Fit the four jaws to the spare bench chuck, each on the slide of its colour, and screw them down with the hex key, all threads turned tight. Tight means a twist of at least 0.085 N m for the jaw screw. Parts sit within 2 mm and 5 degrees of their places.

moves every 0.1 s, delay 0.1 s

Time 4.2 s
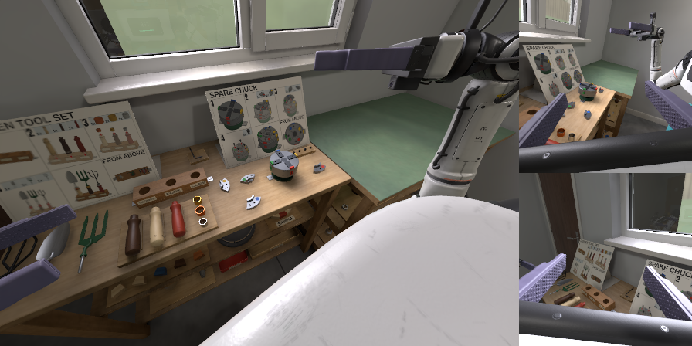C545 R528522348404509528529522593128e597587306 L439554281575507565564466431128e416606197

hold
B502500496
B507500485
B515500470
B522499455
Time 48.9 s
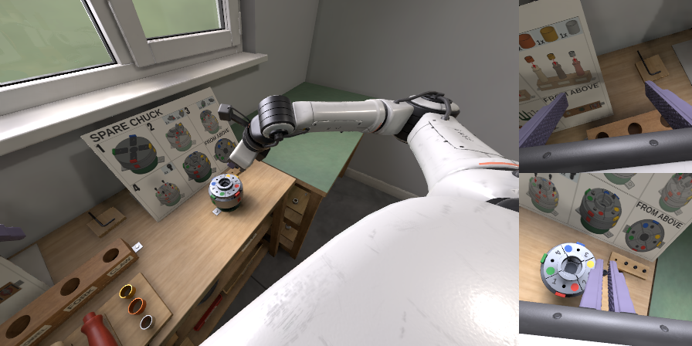C545 R480593354456580542547480586009e584545336 L372582283460582542572500569128e377549187

R499513464489506514500
R498515483494502507500
R498511494497500503500
hold
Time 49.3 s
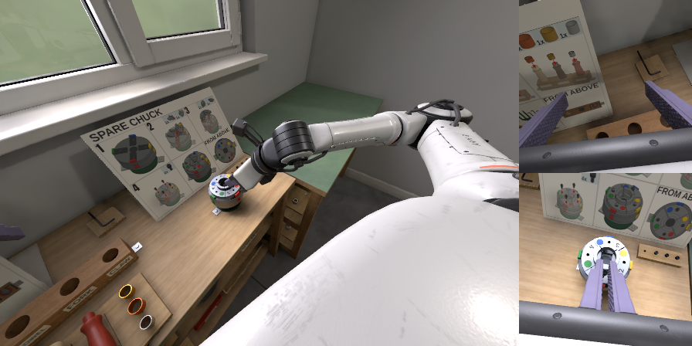C545 R480598341447577535555499584009e589547333 L372581283460582542572500569128e377549187

hold
hold
R500505501
R499509501
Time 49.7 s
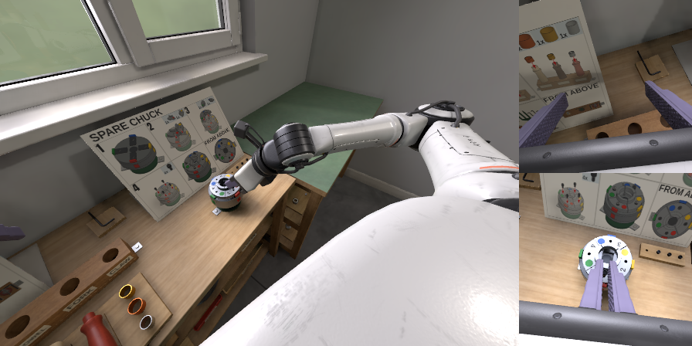C545 R480598341446576535555500584009e590548333 L372581283460582542572500569128e377549187

R499510500
R500509500500501499500
R501506500
hold
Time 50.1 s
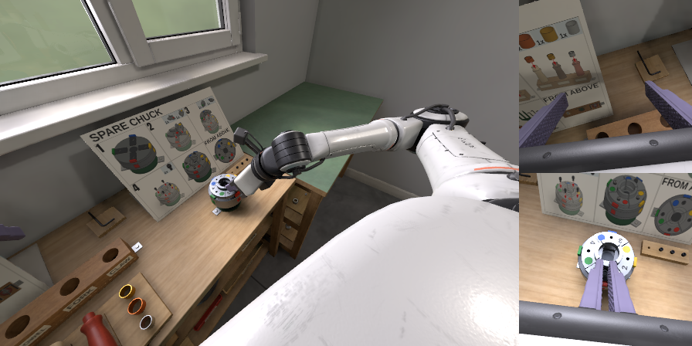C545 R480602341447577535555500583009e589550333 L372581283460582542572500569128e377549187

hold
R500501500500500500510
R500501500500500500509
hold
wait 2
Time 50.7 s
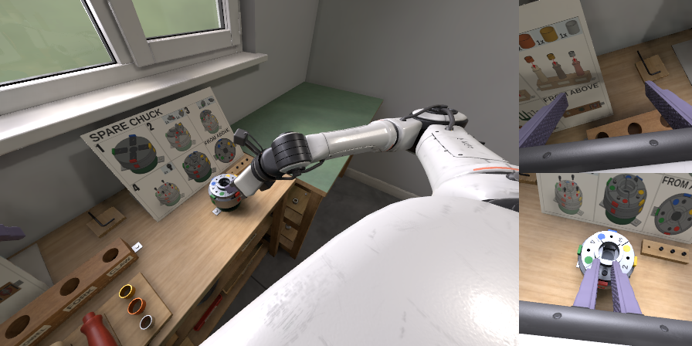C545 R480603341447577536556500583019e589550333 L372581283460582542572500569128e377549187

hold
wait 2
R501491501501500499504
R502482506502500497500
R505481527504501492500
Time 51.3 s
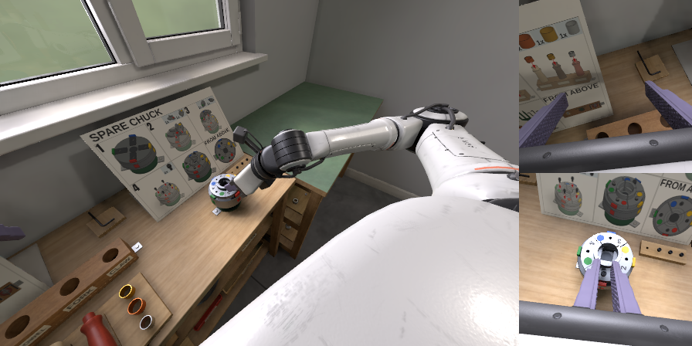C545 R480600342448577536555498583018e589549333 L372581283460582542572500569128e377549187

R507485550506502488500
R505492560506501490500
R501500560504499496500
R496511556499496503500e502499499
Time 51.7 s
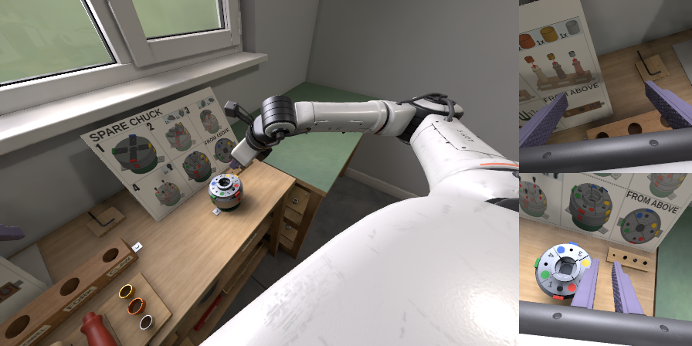C545 R482595363459581543555485582022e585546335 L372581283460582542572500569128e377549187

R493523551495495508500
R491535539494495510500
R490543525495495509500
R492538513497497506500
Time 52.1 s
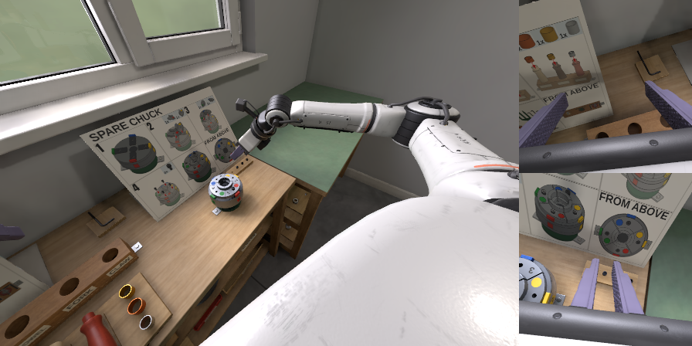C545 R479607382448579533550496586022e585548335 L372581283460582542572500569128e377549187

R496528505499499504500
R498516500
hold
hold
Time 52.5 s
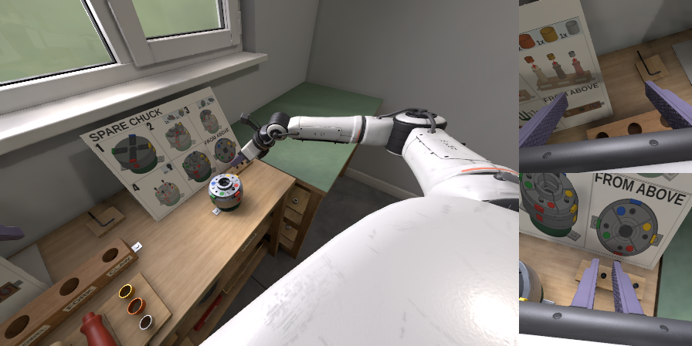C545 R477617385444577531548500588022e584553335 L372581283460582542572500569128e377549187

hold
R501505500
R501510500
R500511499
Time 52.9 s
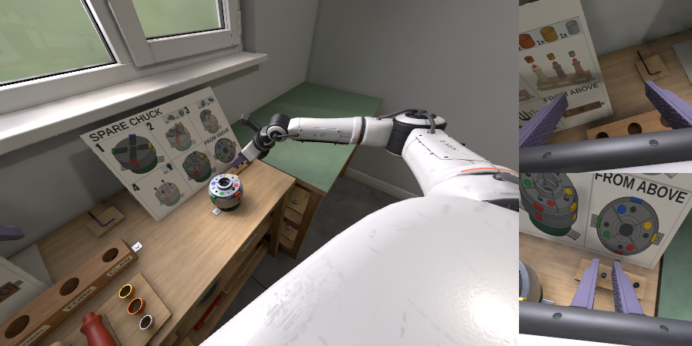C545 R478618385444577531549500587022e584553335 L372581283460582542572500569128e377549187

R500509499
R500505500
hold
hold
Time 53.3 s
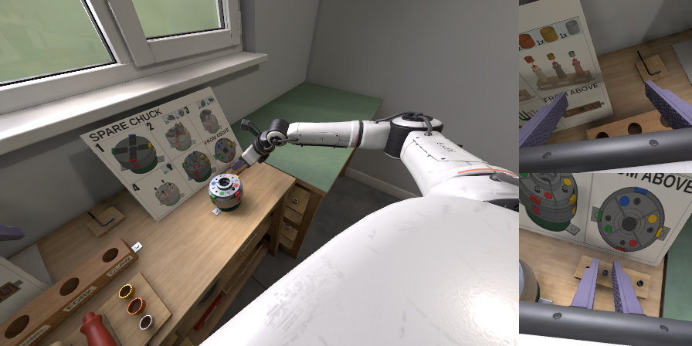C545 R478621384444577531548500587022e583555334 L372581283460582542572500569128e377549187

R500500500500500500478
hold
hold
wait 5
R501492500
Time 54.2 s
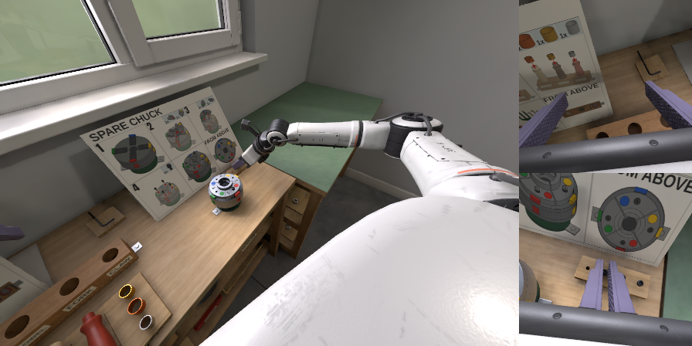C545 R478621384444577531548500587009e583555334 L372581283460582542572500569128e377549187

R502480499500501499500
R505464496499505498500
R508453491498511497500
R507454482497519496500e497481504
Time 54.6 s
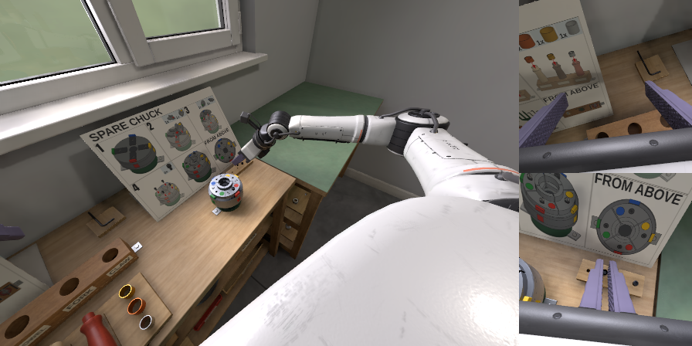C545 R479613384446577533551500586009e585552334 L372581283460582542572500569128e377549187

R504462475496526496500
R500474472494531498500
R498486471493533502500
R497493472494534504500
